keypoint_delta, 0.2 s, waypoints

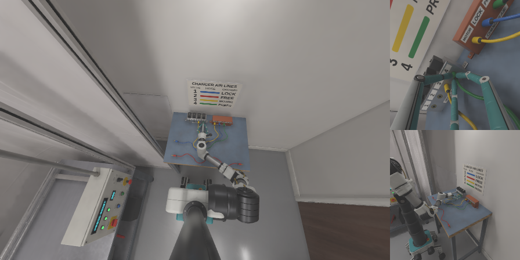R 76 1104 619, 9 32 94, -3 95 -32, 10, tips 0 -14 200, 9 4 201, -10 4 201. Base. Camera 1149, 0 89 45, 100 0 0

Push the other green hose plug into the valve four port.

R501501495501507498501489504i488494497m510493498 B500500500
